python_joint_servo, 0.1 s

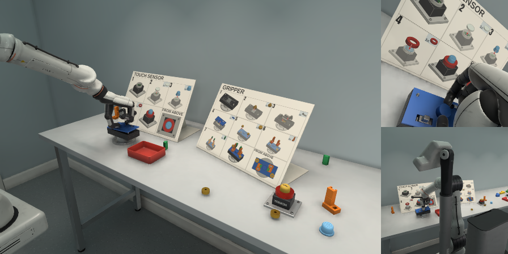R joints 0 2 116 -40 30 37, 642 -36 70, 7 -3 -100, 93 -35 7, 11, tips 25 43 154, 25 87 155, 9 64 89, -15 60 80, -31 60 72. Torso joints 339. Base. Camera -186 -874 521, 80 47 -37, 50 -87 -1
arm.servo_j([0.004, 0.038, 2.029, -0.699, 0.521, 0.653])
arm.gripper.move(0.011)
arm.move_thumb(0.025, 0.043, 0.154)
arm.move_index(0.025, 0.087, 0.155)
arm.move_middle(0.009, 0.064, 0.089)
arm.move_ring(-0.015, 0.060, 0.080)
arm.move_little(-0.031, 0.060, 0.072)
torso.move(0.339)
base.move(0.000, 0.000, 0.000)

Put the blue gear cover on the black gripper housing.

arm.servo_j([0.002, 0.040, 2.027, -0.700, 0.535, 0.655])
arm.gripper.move(0.000)
arm.move_thumb(0.025, 0.051, 0.151)
arm.move_index(0.026, 0.080, 0.152)
arm.move_ring(-0.015, 0.061, 0.080)
